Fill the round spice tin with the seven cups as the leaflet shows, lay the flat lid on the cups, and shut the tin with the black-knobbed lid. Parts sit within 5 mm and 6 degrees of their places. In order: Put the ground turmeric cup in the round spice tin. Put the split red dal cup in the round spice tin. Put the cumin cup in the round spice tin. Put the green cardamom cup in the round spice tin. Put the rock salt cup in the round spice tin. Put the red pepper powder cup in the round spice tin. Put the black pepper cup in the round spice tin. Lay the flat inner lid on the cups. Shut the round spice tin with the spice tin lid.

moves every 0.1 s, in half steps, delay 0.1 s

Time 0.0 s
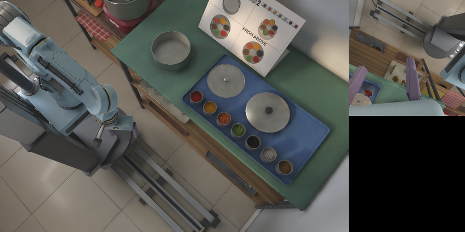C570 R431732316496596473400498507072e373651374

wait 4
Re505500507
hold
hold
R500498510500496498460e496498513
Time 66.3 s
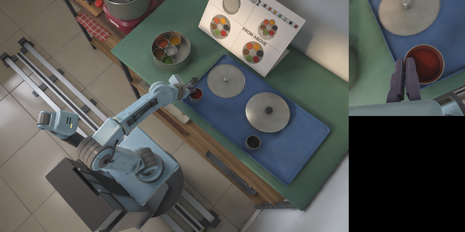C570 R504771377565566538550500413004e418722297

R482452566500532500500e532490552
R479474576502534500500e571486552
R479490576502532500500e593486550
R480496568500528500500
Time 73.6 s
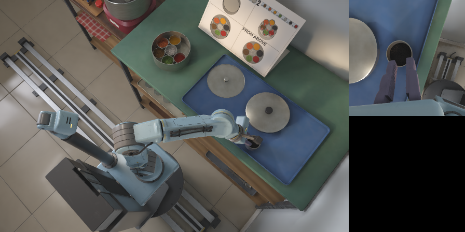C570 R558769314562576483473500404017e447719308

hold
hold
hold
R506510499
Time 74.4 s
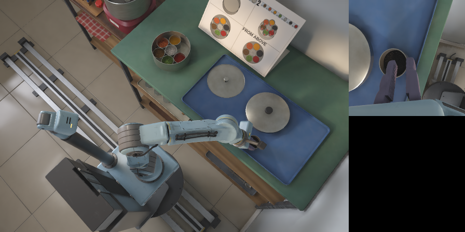C570 R562775311562577483473500404017e451719307

R502524502
R500512502
R500504500
hold
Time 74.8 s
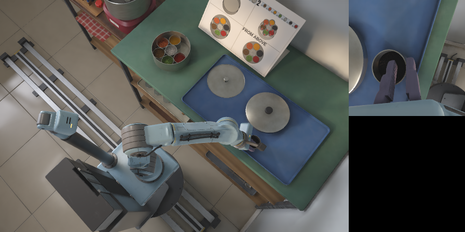C570 R563780312562577483473500404017e454720307

R500500500500500500483
hold
hold
hold
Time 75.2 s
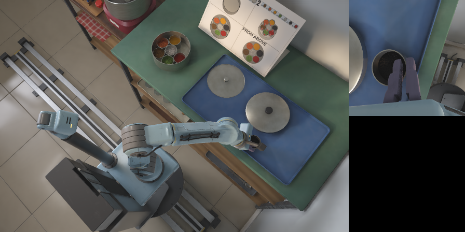C570 R563781312562577483473500404004e454720307

hold
hold
hold
hold
R500488500
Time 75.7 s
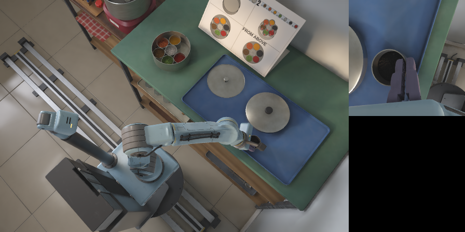C570 R563781312562577483473500404003e454720307

R500472500
R498448500500498500500
R497428505500496500500
R486422526500492500500
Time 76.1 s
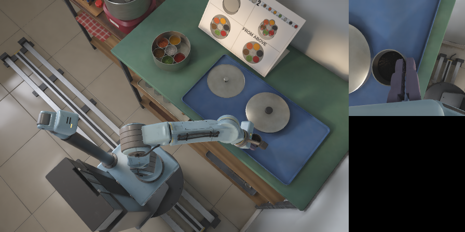C570 R563773312562577483474500403003e452720307

R472430553500488500500
R457452576498486500500
R449474589498484500500
R446492595500484500500e462500514
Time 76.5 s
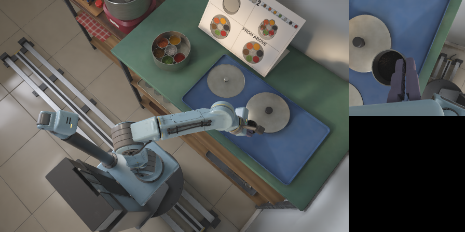C570 R556760324563577489483499401003e446719308

R444498596500484500500
R444500596500482500500
R444500598500482500500
R446500595500482500500
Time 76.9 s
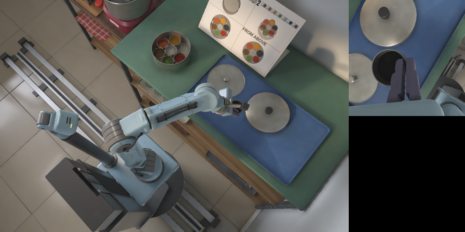C570 R544759345564576496496499400003e438719311

R444500598500482500500
R444500596500482500500
R444500596500480500500
R444500596500480500500
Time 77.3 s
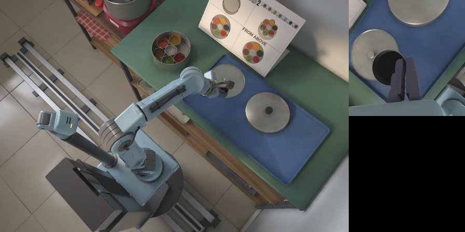C570 R532759366564576505509498400003e436719311

R444500596500482500500
R446500595500482500500
R444500598500482500500
R446500595498482500500
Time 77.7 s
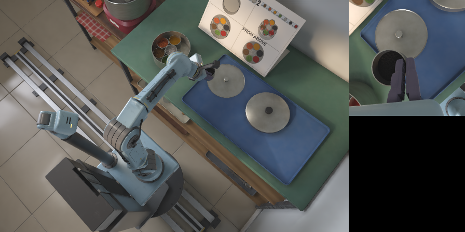C570 R520759387563576513523498403003e441719313

R442500596498482500500
R442500596500482500500
R444500596500482500500e573514539
R449502591500484500500
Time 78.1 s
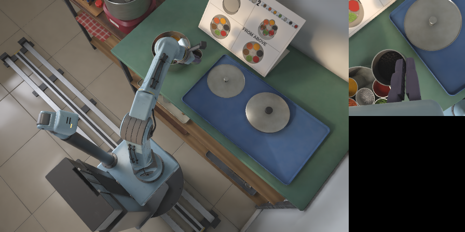C570 R508759408561576521536497407003e453720318

R452502582500488500500
R456504570500490500500
R468508556500492500500
R479508536500494500500
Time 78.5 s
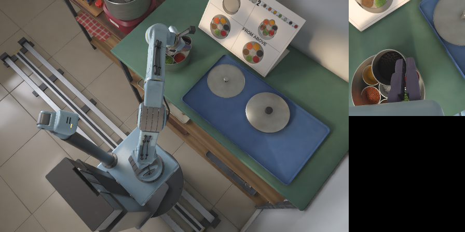C570 R498760425559577526544497410003e465724329

R487506522
R495502509
hold
hold
